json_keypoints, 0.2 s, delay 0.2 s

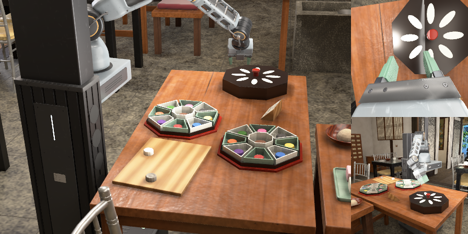R 456 -461 147, 54 14 -83, 25 -97 -1, 60. Base. Camera -1519 -919 834, 85 32 -42, 34 -94 -2
{"arm": {"points": [391.0, -478.7, 246.6, 445.8, -422.6, 147.3, 465.8, -500.1, 146.9]}, "base": [0.0, 0.0, 0.000]}

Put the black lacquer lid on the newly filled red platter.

{"arm": {"points": [487.4, -497.5, 242.7, 556.7, -476.9, 138.9, 534.2, -553.7, 139.5]}}
